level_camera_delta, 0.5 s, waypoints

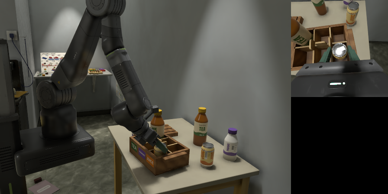R 68 428 853, 60 73 32, 47 0 -88, 52. Base. Camera 525, 1 25 97, 100 -2 0

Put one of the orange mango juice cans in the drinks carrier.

R500500500500500500511
